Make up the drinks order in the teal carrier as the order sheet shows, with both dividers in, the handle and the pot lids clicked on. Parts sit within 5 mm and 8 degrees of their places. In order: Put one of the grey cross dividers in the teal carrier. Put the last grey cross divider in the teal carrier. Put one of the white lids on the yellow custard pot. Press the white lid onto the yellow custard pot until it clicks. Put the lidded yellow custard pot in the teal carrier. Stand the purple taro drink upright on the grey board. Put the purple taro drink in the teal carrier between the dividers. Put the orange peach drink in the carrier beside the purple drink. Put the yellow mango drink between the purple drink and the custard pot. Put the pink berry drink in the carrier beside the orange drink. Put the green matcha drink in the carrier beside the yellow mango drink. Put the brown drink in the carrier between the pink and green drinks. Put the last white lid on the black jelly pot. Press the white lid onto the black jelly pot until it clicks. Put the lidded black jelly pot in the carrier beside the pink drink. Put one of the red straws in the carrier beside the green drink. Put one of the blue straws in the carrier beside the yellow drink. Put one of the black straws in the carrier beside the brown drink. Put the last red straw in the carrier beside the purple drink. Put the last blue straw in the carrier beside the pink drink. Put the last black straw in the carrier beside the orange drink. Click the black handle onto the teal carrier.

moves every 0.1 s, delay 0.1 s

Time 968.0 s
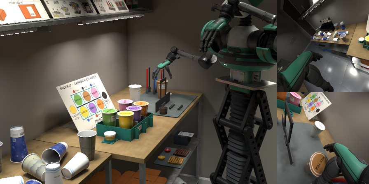C515 R542648892500600499403500474096t515483620i522611622m503611623r488612619l472609599e612604835 L580556639501600500584499554096t515512623i521394624m504394625r487393622l472396602e669540613

R500500500
hold
R500501500t500502502i499494503m501496502r500496502l500495504
R500508500t500508504i499489504m501490502r500491502l500491506
R500517500500499500500t500513504i500486503m500487502r500487502l500488507
R500521500t500514502m500489500r500490501l500491505
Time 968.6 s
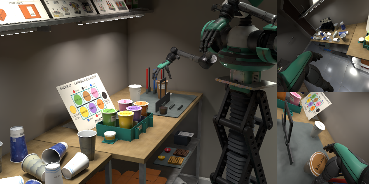C515 R542649892500600499403500474096t515485622i521605624m504607625r488607621l472604603e612604834 L580556639501600500584499554096t515512623i521394624m504394625r487393622l472396602e669540613

R500519500i500491500m500488500r500489500l501491504
R500511500t500501500i500503500m500488500r500488500l501491503
R500504500t500510502i499496501m500499501r500495500l500498501
Rt501532500i499484501m500497500
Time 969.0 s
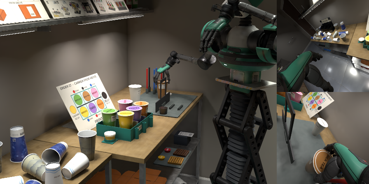C515 R542656892500600499404500473085t515495624i521598626m504593625r488590621l473589609e610605834 L580556639501600500584499554096t515512623i521394624m504394625r487393622l472396602e669540613

R501501500t502551494i499472500m500491499l500503499
Rt503554491i499470500m500486499
Rt503549492i499470500m501484499r500491500
Rm501483499r500490500
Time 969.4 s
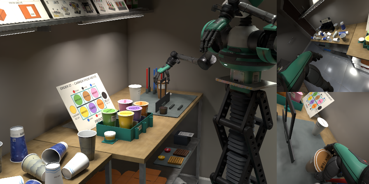C515 R542656892500600499404500473076t516504625i522595625m503595625r488592621l473592608e611605834 L580556639501600500584499554096t515512623i521394624m504394625r487393622l472396602e669540613

Rt502548492
Rr501494500
hold
R500499500
R499490499
R498478497
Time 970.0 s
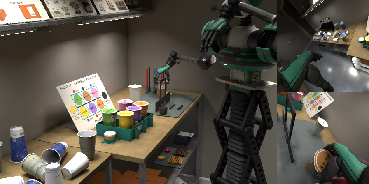C515 R542656892500600499404500473076t516503625i522595625m503595625r487591621l473593608e611605834 L580556639501600500584499554096t515512623i521394624m504394625r487393622l472396602e669540613

R496464486r501492500
R494458472
R492459460500500501500
R489465453
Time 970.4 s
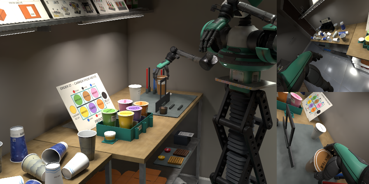C515 R540643884500600500404500473076t516503625i522595625m503595626r487591622l473593608e616607831 L579556639501600500584499554096t515512623i521394624m504394625r487393622l472396602e669540613

R487473449501500502500
R485478448501500502500
R484482447501500502500
R483483446501500503500t500548491i497470499m502484498r501493500
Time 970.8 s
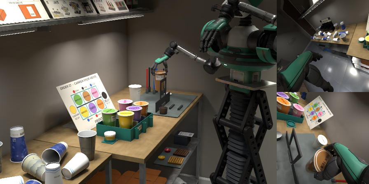C515 R535633866498600502404499474076t516503625i522595625m503595626r487591622l473593608e620612826 L580556639501600500584499554096t515512623i521394624m504394625r487393622l472396602e669540613

R483485446501500503500
R483486446501500503500
R482488447
R481489447501499502500
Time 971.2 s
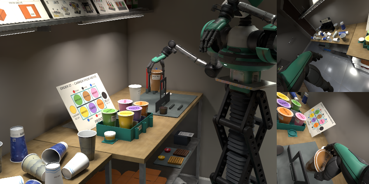C515 R527627841494600504404496474076t515503625i522594625m504595625r487591622l473593608e620617820 L580556639501600500584499554096t515512623i521394624m504394625r487393622l472396602e669540613

R479490448501499502500
R479490448501500502500
R478491448
R477491449
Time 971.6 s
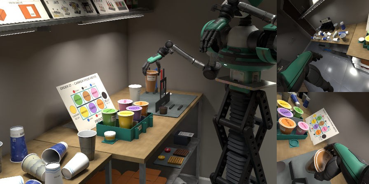C515 R519624822493600506404494474076t515503625i522594625m504595625r487591622l473593608e617618818 L579556639501600500584499554096t515512623i521394624m504394625r487393622l472396602e669540613

R476491449
R475491450
R474491451499500500500
R474491451498500499500
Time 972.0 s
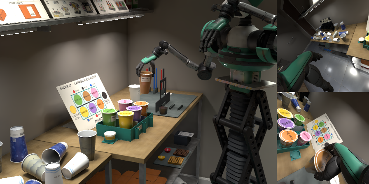C515 R509621801492600506404494474076t515503625i522594625m504595625r487591622l473593608e605619818 L579556639501600500584499554096t515512623i521394624m504394625r487393622l472396602e669540613

R473491451498500498500
R472491452498500498500
R470491453498500498500
R470491454498500498500
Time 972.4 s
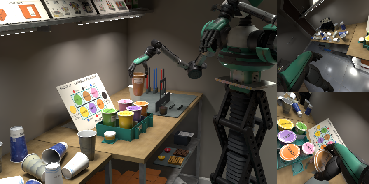C515 R497619780496600504404497474076t515503625i522594625m504595625r487591622l473593608e587616816 L579556639501600500584499554096t515512623i521394624m504394625r487393622l472396602e669540613

R469491454498500499500e459491475
R469491454497500499500
R468491454497500499500
R467493456498500499500
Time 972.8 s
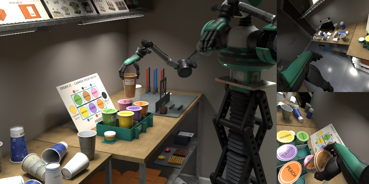C515 R482616759499600501403500474076t515503625i522594625m504595625r487591622l473593608e565610803 L579556639501600500584499554096t515512623i521394624m504394625r487393622l472396602e669540613

R469506460
R474521465
R482538474t502548492i498471500r502491500
R489547484
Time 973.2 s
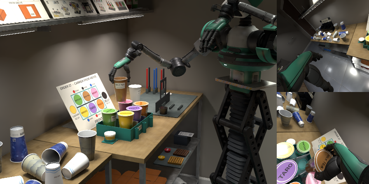C515 R470621743501600500403501474076t515503625i522594625m504595625r487591622l473593608e558608791 L579556639501600500584499554096t515512623i521394624m504394625r487393622l472396602e669540613

R495554492499500500500
R499552496
R500542498
R501530499
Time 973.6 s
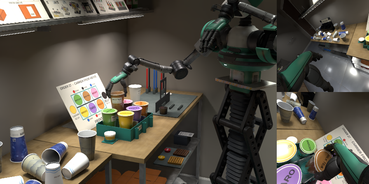C515 R467640740501600500403501474076t515503625i522594625m504595625r488591622l473593608e561611789 L579556639501600500584499554096t515512623i521394624m504394625r487393622l472396602e669540613

R501515500
R502505500
hold
R501498500
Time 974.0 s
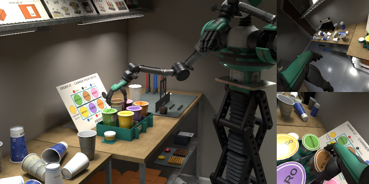C515 R468649739501600500403501474076t515503625i522594625m504595625r488591622l473592608e563613789 L579556639501600500584499554096t515512623i521394624m504394625r487393622l472396602e669540613

hold
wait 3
R502497500
hold
hold
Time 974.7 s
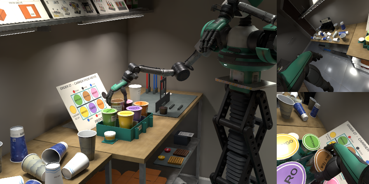C515 R468649739501600499403500474076t515503625i522594625m504595625r488591622l473592608e563613789 L579556639501600500584499554096t515512623i521394624m504394625r487393622l472396602e669540613

hold
R500502500
R499506500
R500508500
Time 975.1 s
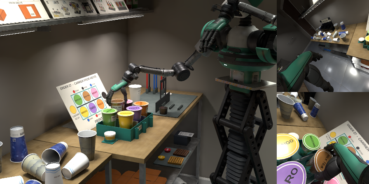C515 R468650739501600499403501474076t515503625i522594625m504595625r488591622l473593608e563613789 L579556639501600500584499554096t515512623i521394624m504394625r487393622l472396602e669540613

R500507500
R501508501
R501508501
R501507500
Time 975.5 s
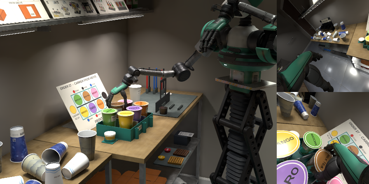C515 R468654740501600499403501474076t515503625i522594625m504595625r488591622l473592608e564614789 L579556639501600500584499554096t515512623i521394624m504394625r487393622l472396602e669540613

R500506500
R501503500
hold
hold
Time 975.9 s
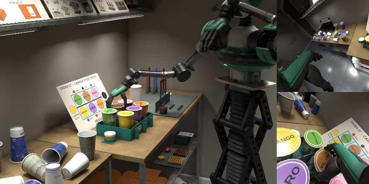C515 R468657739501600499403500474076t515503625i522594625m504595625r488591622l473592608e564614788 L579556639501600500584499554096t515512623i521394624m504394625r487393622l472396602e669540613

R500499500
R500500500t502537496i498477501m501488499r501493500
R500499500t500513500i499492501m500496500r500498500
R500498500t499500500i500500501m500501500r500501500
R500497501t499500500i500501500m500502500r500502500l500501499
R500494501t500500501i500501500m500502500r500502500l500502499
R501488501t500500501m500502500r500503500l500504499
